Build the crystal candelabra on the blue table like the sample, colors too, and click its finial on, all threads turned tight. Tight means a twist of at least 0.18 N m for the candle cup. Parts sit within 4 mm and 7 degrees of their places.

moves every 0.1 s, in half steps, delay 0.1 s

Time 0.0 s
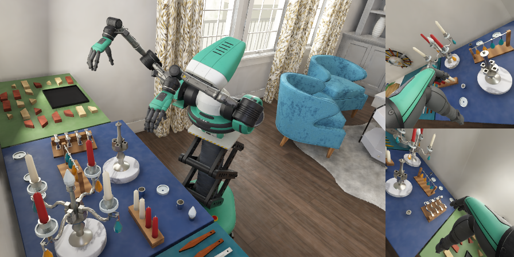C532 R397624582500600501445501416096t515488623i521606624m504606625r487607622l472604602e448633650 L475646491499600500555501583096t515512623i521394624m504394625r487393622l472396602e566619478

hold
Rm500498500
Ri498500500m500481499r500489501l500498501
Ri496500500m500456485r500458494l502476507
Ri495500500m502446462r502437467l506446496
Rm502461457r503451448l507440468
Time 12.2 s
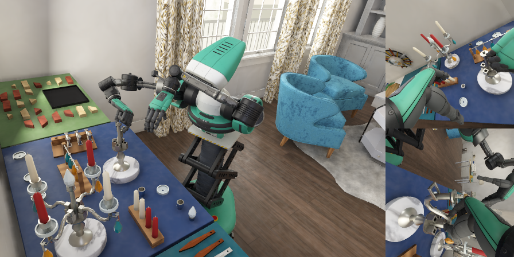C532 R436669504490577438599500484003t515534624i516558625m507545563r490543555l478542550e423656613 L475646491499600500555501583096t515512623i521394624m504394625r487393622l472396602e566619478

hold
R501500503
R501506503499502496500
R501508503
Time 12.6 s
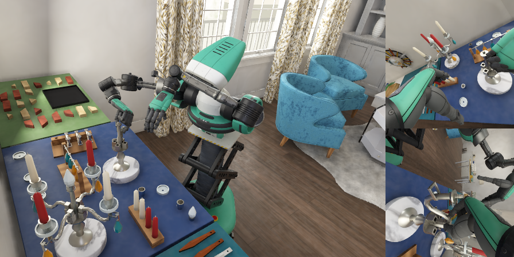C532 R436669504490577438599500484003t515534624i516558625m507545563r490543555l478542550e423656613 L475646491499600500555501583096t515512623i521394624m504394625r487393622l472396602e566619478

R501508503
hold
R502502501
R500502500
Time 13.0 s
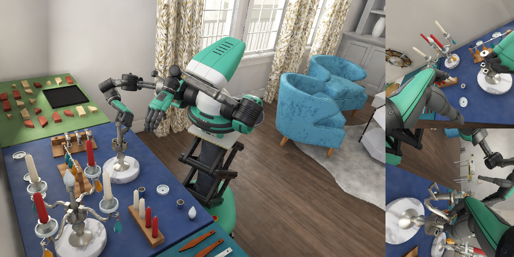C532 R436670504491577437599498483003t515534624i516558625m507545563r490543555l478542550e423657614 L475646491499600500555501583096t515512623i521394624m504394625r487393622l472396602e566619478

R500504500
hold
R502502501
R502504501
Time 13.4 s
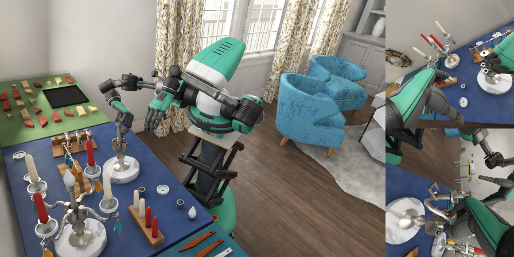C532 R436671504491577437599498483003t515534624i516558625m507545563r490543555l478542550e423657614 L475646491499600500555501583096t515512623i521394624m504394625r487393622l472396602e566619478

hold
R500506500
R500508500
R500510500
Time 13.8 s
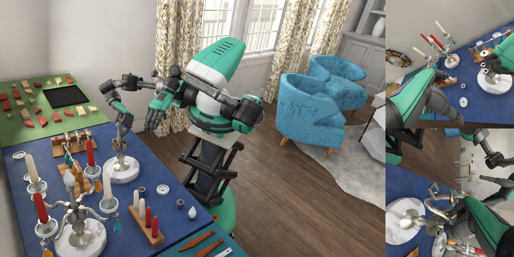C532 R436672504491577437599498483003t515534624i516558625m507545563r490543555l478542550e424657614 L475646491499600500555501583096t515512623i521394624m504394625r487393622l472396602e566619478

R500510500
R502510501
R502510501
R500510500
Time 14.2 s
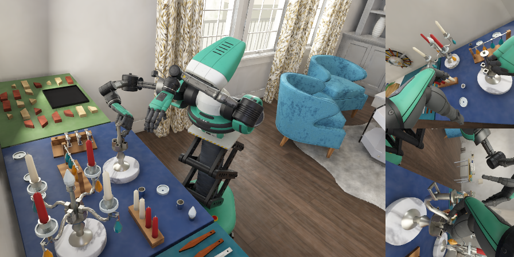C532 R436674504491577437599498484003t515534624i516558625m507545563r490543555l478542550e424658615 L475646491499600500555501583096t515512623i521394624m504394625r487393622l472396602e566619478

R500510500
R500508500
hold
hold
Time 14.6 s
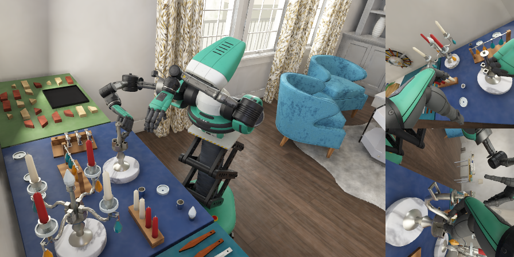C532 R436676504491577437599498483003t515534624i516558625m507545563r490543555l478542550e424658615 L475646491499600500555501583096t515512623i521394624m504394625r487393622l472396602e566619478

hold
Li499500500m500505500r500501500
Li497500500m500529496r500518501l500506503
Li496500500m501553477r501548490l503533506
Li496500500m502551460r502562461l507559489
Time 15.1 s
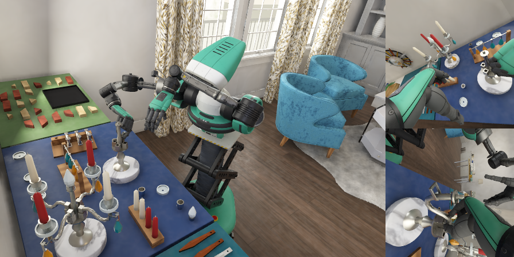C532 R436676504491577437599498483003t515534624i516558625m507545563r490543555l478542550e424658615 L475646491499600500555501583092t515512623i519394624m504415623r488406623l472401605e566619478

Li497500500m502529457r502542450l507555460
Lm501509473r501515460l502527456
Lm500501490l501504471
Lm500501497
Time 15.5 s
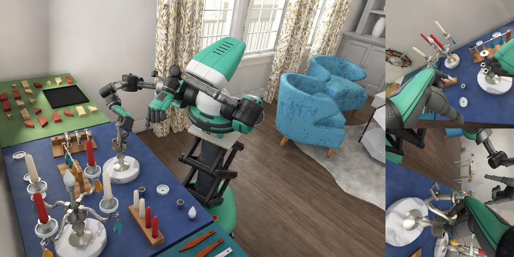C532 R436676504491577437599498483003t515534624i516558625m507545563r490543555l478542550e424658615 L475646491499600500555501583072t515512623i515395624m506456576r490460570l478462566e566619478

Rt504523491i504478490 Lr500500498l501500496
Rt501509497i501491497 Lr501500498
R500502500t500499500i499500500
Rt500499500i499501500 Lr500500499
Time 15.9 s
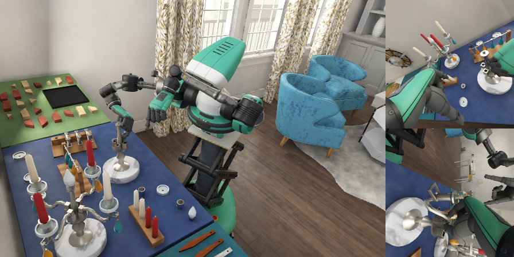C532 R436676504491577437599498483004t515533624i516559625m507545563r490543555l478542550e424658615 L475646491499600500555501583071t515512623i515396624m506457575r490460567l479461560e566619478

Rt500499500i500502500
R500500500t501498500i500502500
Rt500495500i499505500m500500501r500499501l500500501
Rt500495500i499505500m500498504r500498504l500498503
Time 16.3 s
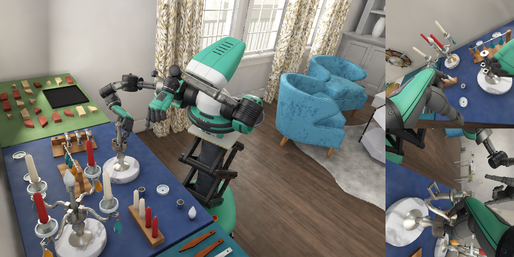C532 R436677504491578438599498483008t515530624i516562626m507545563r490543555l478542551e424658615 L475646491499600500555501583071t515512623i515396624m506457575r490460566l479461560e566619478

Rt500497500m500498505l501497504
Rm500499507r500498506l501499503
Rm500500506r500500504l501498503
R502492507r500500504l501498503
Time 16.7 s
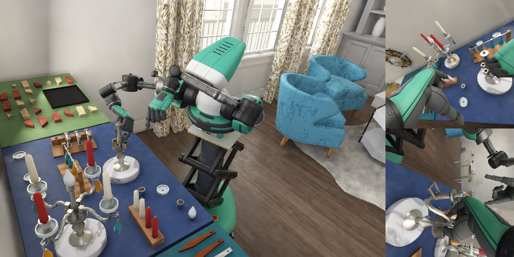C532 R436677504491578438599498483013t515527624i515567626m507543570r490540561l478540555e424658615 L475646491499600500555501583071t515512623i515396624m506457575r490460566l479461560e566619478

R504484514r500500502l501499503
R505478517m499501502r500500502
R505478517r500500502
R505478517l500500501
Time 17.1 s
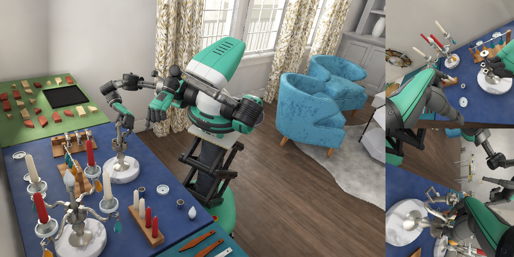C532 R437674507491578438599498483014t515526624i515567626m506543573r490541565l479538558e424657617 L475646491499600500555501583071t515512623i515396624m506457575r490460566l479461560e566619478

R503478516m500500501
R498472518500496500500l500501501
R491464520500492500500
R476452526500490500500
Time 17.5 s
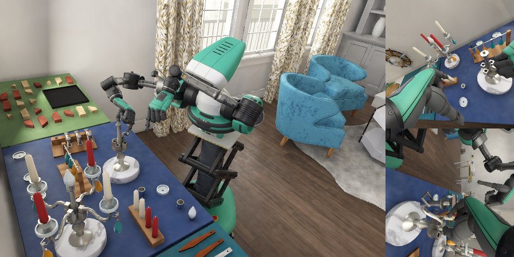C532 R437669510492577437599498485014t515526624i515567626m506543574r490541566l479539559e425656619 L475646491499600500555501583071t515512623i515396624m506457575r490460566l479461560e566619478

R463446532500490500500
R448444539e502486507
R442448545500502500500
R444458540500510500500
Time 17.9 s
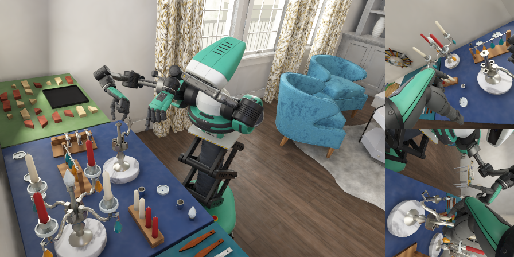C532 R429658517495577437599498490014t515526624i515567626m506543574r490541566l479539559e425654619 L475646491499600500555501583071t515512623i515396624m506457575r490460566l479461560e566619478

R452472528500512500500
R470486513500510500500
R488496504
hold
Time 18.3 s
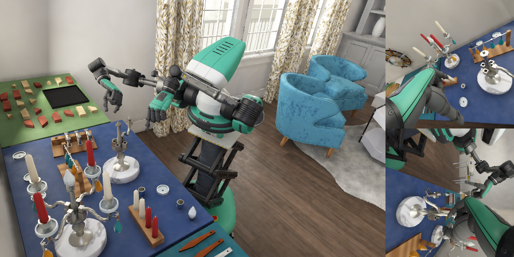C532 R420653522491577437599498483014t515526624i515567626m506543574r490541566l479539559e425653621 L475646491499600500555501583071t515512623i515396624m506457575r490460566l479461560e566619478

hold
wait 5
R502494501 L501492503e496512494
R504478501e498502489 L502476505e479530488
R503460503e497502478 L502460505497500501500e467538491
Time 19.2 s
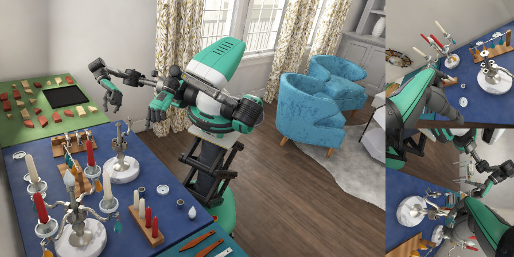C532 R420653522491577437599498483014t515526624i515567626m506543574r490541566l479539559e425653621 L475645491499600500555501583071t515512623i515396624m506457575r490460566l479461560e565620478

R501454503500500500500e497508465 L501454503e463536497
R500460500e500514458 L500462500e463534504
R499476497e504528453 L499478497501500498500e463540508
R497496497e505534457 L498496495e469544508
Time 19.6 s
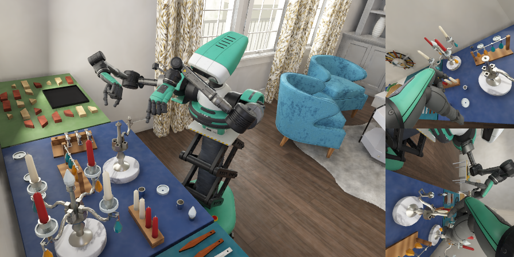C532 R421645522491577437599498484014t515526624i515567626m506543574r490541566l479539559e425654615 L476637492498600499555502583071t515512623i515396624m506457575r490460566l479461560e558627477

Re503526473 Le482532504
L498504499500500500500
R502496501500500500500
L501496503
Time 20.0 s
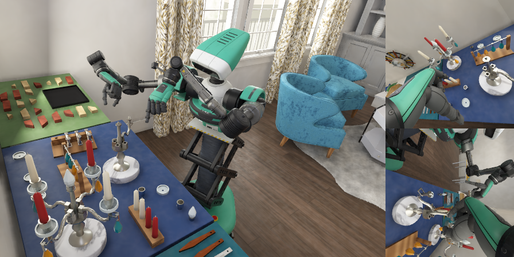C532 R420645521491577437599498483014t515526624i515567626m506543574r490541566l479539559e426659609 L475637491499600500555501583071t515512623i515396624m506457575r490460566l479461560e554633478

hold
B499498500
B499493500
B498486500
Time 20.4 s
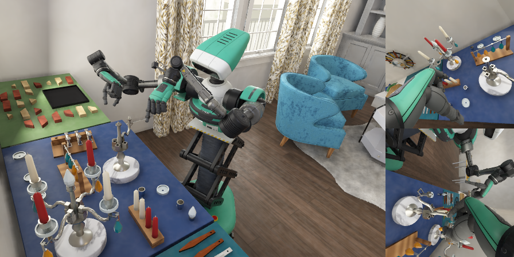C532 R420645522491577437599498483014t515526624i515567626m506543574r490541566l479539559e426659610 L475637491499600500555501583071t515512623i515396624m506457575r490460566l479461560e554633478

B496478500
B494472499
B493466499
B493461499
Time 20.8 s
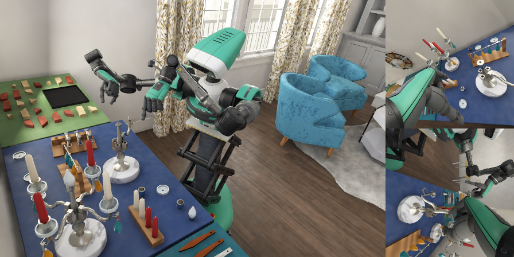C532 R415645527491577437599498483014t515526624i515567626m506543574r490541566l479539559e420659615 L470637496499600500555501583071t515512623i515396624m506457575r490460566l479461560e549633484

B492456500
B492452500
B491449500
B490446499
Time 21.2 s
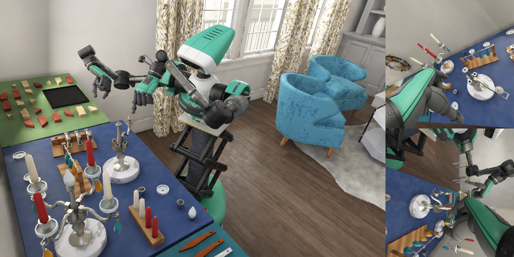C532 R402644539491577437599498483014t515526624i515567626m506543574r490541566l479539559e408659627 L457637508499600500555501583071t515512623i515396624m506457575r490460566l479461560e536633495

B489443499
B489441499
B489441499
B489442499
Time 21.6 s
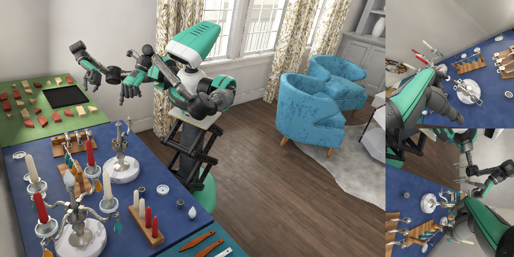C532 R386644555490577437599498483014t515526624i515567626m506543574r490541566l479539559e391659643 L441636525499600499555501583071t515512623i515396624m506457575r490460566l479461560e519633511

B489443499
B490444500
B490447500
B491450500
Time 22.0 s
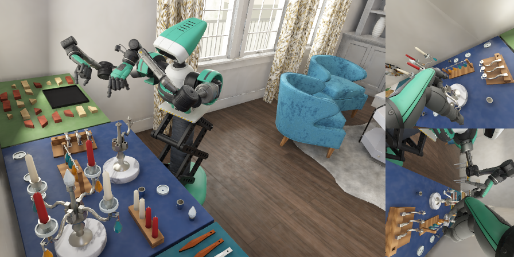C532 R369644572490577437598498483014t515526624i515567626m506543574r490541566l479539559e375659660 L423636541499600499556501583071t515512623i515396624m506457575r490460566l479461560e502633528

B491455499
B493459499
B493465499
B495470500
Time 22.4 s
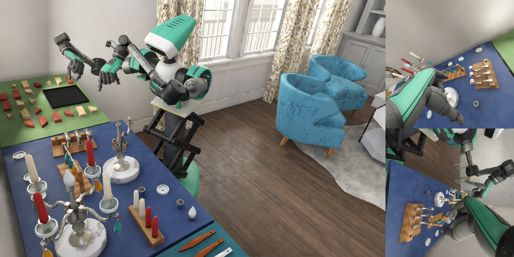C532 R355645586490577437598498483014t515526624i515567626m506543574r490541566l479539559e361659673 L409636555499600499556501583071t515512623i515396624m506457575r490460566l479461560e489633541

B495476500
B497482500
B498490499
hold
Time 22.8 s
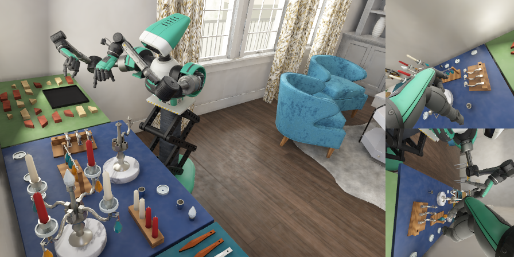C532 R347645593490577437598498482014t515526624i515567626m506543574r490541566l479539559e354659681 L402636562499600499556501583071t515512623i515396624m506457575r490460566l479461560e481633548

hold
hold
hold
hold
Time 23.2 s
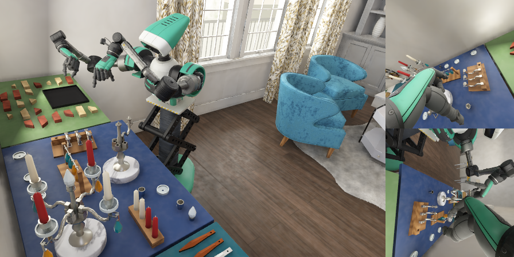C532 R347644593490577437598498482014t515526624i515567626m506543574r490541566l479539559e353659681 L402636562499600500556501583071t515512623i515396624m506457575r490460566l479461560e480633549

hold
hold
hold
L489514494504502499500t500496501i500504501e505498498
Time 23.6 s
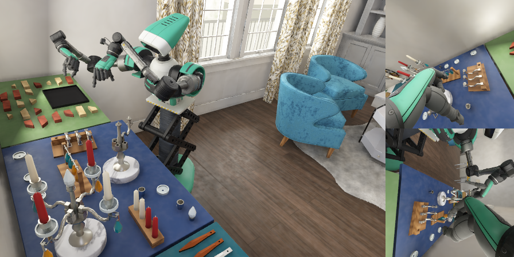C532 R347645594490577437598498482014t515526624i515567626m506543574r490541566l479539559e353659681 L401636563499600499556501583071t515512623i515396624m506457575r490460566l479461560e480633549

L474530489509504499500t500491501i500509501e510496495
L459550479513506500500t500488501i500512500e513494494
L448562473515508501500t500487500e512488496
L439574470518510502500t500488500i500504498e507492498
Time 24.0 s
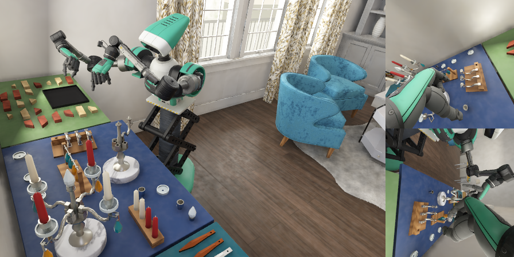C532 R347645594490577437598498482014t515526624i515567626m506543574r490541566l479539559e353659681 L397642561500600504558497581056t515503624i515407627m506457575r490460566l479461560e482632548

L430580469518512502500t500488500i500506499e492510504
L428586468517514506500t500487500i500511500
L427586468514516507500t500489500i500513500
L428588468513516511500t500490500i500513500
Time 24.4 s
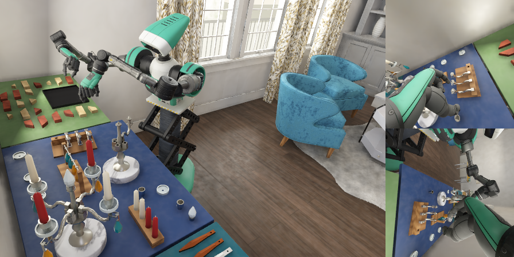C532 R347644594490577437598498482014t515526624i515567626m506543574r490541566l479539559e353659681 L384657555499599516564488576036t515488624i515416625m506457575r490460566l479461560e480634549

L428588470510518514500t500499500i500503500
L431590474507520515500t501487497i501514497m500500497r500500498l500500498
L433592474505520517500t500499500i500503500m500499500r500499500l500499500
L437592476502522518500i500499500r500500501l500500501
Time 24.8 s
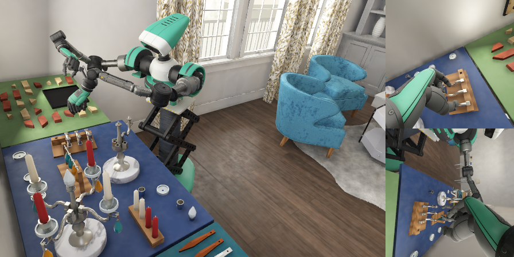C532 R347644594490577437598498482014t515526624i515567626m506543574r490541566l479539559e353659681 L369675549495597524574487566020t515478624i516429625m506457574r490460566l479461559e474645552

L440590477500522519500t500489498i501510498m500500499r500500499l500500499e474544525
L452578481498520518500t499500500i499500500m500500501r500500501l500501500e477526522
L463564485497516514500t500492498i500507499m500500499r500500499l500500499e480512521
L475544491498512512500t500506502i499494502m500500501r500500501l500500501e486508514
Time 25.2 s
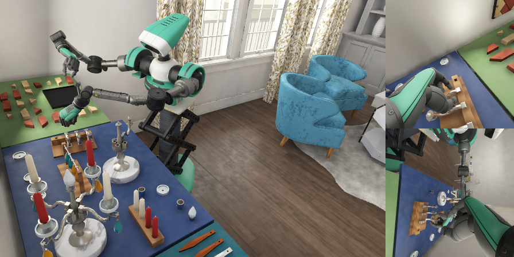C532 R347645594490577437598498482014t515526624i515567626m506543574r490541566l479539559e353659681 L357692544488596527584495554009t515471623i516436624m506456573r490460565l479461559e468653557

L485532495497508508500t500505501e490510509
L492516497i499495501e498506506
L498506499499502502500t500502500
hold
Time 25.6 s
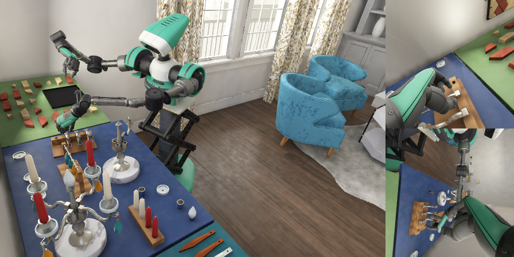C532 R347645594490577437598498482014t515526624i515567626m506543574r490541566l479539559e353659681 L354699543485595526587500549018t515476624i515431626m506456574r490460566l478461560e466654559

hold
hold
L500500500
L500502500
L497512503
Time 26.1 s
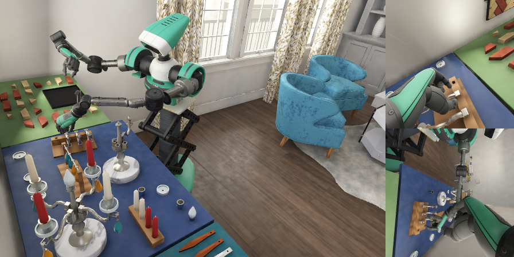C532 R347644594490577437598498482014t515526624i515567626m506543574r490541566l479539559e353659681 L353699543484595526587501549018t515477624i515430625m506456574r490460566l478461560e466654559

L493522508e494498506
L492530510e493500508
L495530509
L497526508
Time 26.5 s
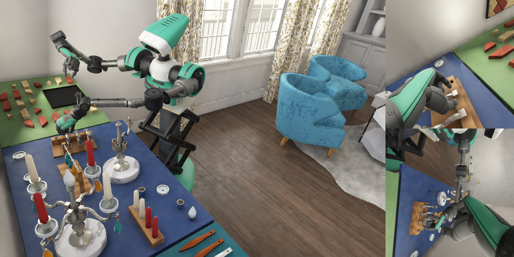C532 R347645594490577437598498482014t515526624i515567626m506543574r490541566l479539559e353659681 L352703544484595526587501549018t515477624i515430625m506456574r490460566l478461560e465655560

L498518506
hold
hold
hold
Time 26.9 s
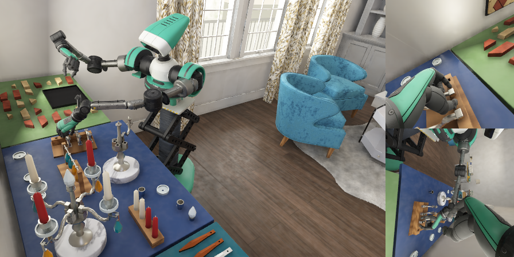C532 R347644594490577437598498482014t515526624i515567626m506543574r490541566l479539559e353659681 L352707545484595526587501548018t515477624i515430625m506456574r490460566l478461560e464656562

Lt500495500i500505500
hold
Lt500495500i500505500
Lt500496500i500506500
Lt500496500
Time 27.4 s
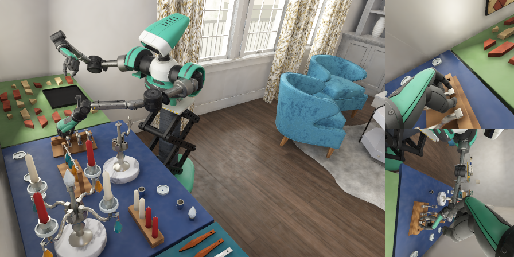C532 R347644594490577437598498482014t515526624i515567626m506543574r490541566l479539559e353659681 L352707545484595526587501549011t515472624i515435626m506456574r490460566l478461560e464656562

Lt500496500i501506500
Lt500496500i501506500
Lt500496500i500501500
Lt500494498i501508497r500500499
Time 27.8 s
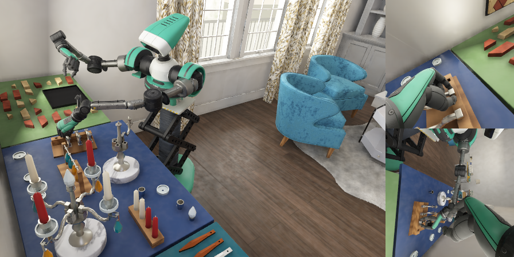C532 R347644594490577437598498482014t515526624i515567626m506543574r490541566l479539559e353659681 L352707545484595526587501549005t515468624i516440626m506456574r490460566l478461560e464656562

Lt501484494i503519492m500500497r500500497l501500498
Lt503474489i506528487
Lt503472488i506529486m500500497r500500497l501499497
L502494501m500500497r500500497
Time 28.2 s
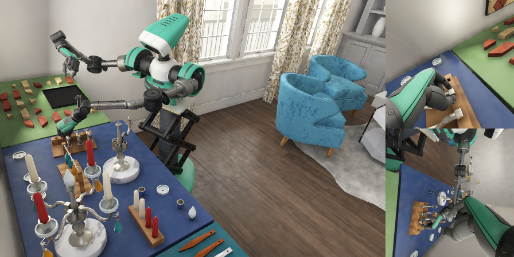C532 R347645594490577437598498482014t515526624i515567626m506543574r490541566l479539559e353659681 L352707545484595526587501549003t515467624i516442625m506456572r490460564l479461558e464656562

L502486501m500500497r500500497l501500498
L501476498m500500497r500500497l500500498
L501472498m500500497r500500497l500500498
L502472501
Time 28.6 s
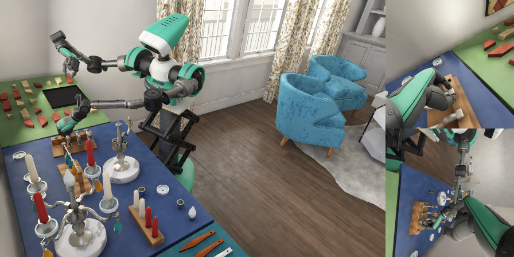C532 R347645594490577437598498482014t515526624i515567626m506543574r490541566l479539559e353659681 L352705545485595526587501549002t515466624i516442625m506456569r490460561l479460555e464656561

L502474501m500500497r500499497l500499498
L503470499
L503460497m500500497l500499498
L508446494
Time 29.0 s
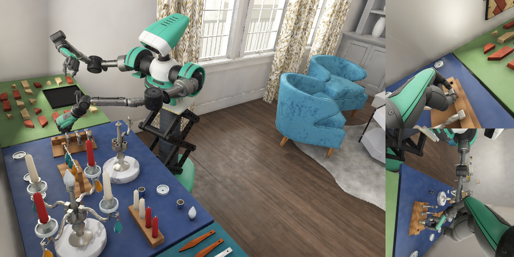C532 R347644594490577437598498482014t515526624i515567626m506543574r490541566l479539559e353659681 L352700545484595526587501549002t515466624i516442625m507456565r490459557l478459553e465653560

L514432490m500499498r499499499l500499499
L530424475
L551420458e546462461
L568426439r500498499e561466454
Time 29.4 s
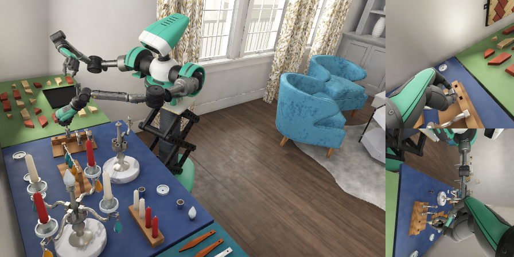C532 R347644594490577437598498482014t515526624i515567626m506543574r490541566l479539559e353659681 L355688542484595526587501549003t515466624i516442625m507455563r490458556l478458551e468648557

L578436428e565474455
L580450422494500500500e568484458
L582456419484496503500e580482458
L582460419476494502500
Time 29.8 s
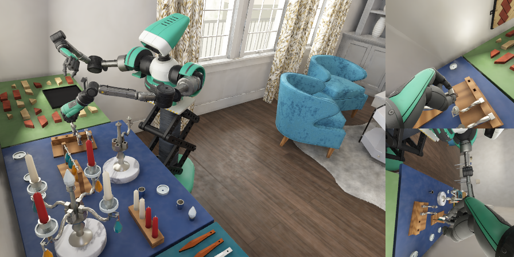C532 R347645594490577437598498482014t515526624i515567626m506543574r490541566l479539559e353659681 L370675529484596525587502549003t515466624i516442625m507455563r490457555l478458551e481643548

L584464419474494501500
L584466419475498500500
L582468417477502498500
L582468417480506497500e560488487
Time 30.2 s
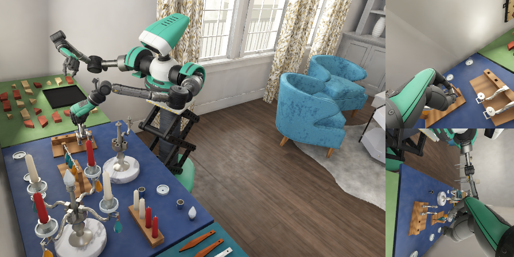C532 R347644594490577437598498482014t515526624i515567626m506543574r490541566l479539559e353659681 L386667512482598508585512551003t515466624i516442625m507455563r490457555l478458551e497640541

L582468417485510495500e549488492
L584468417489516494500e538490494
L586468418494522492500
L591470422500528489500
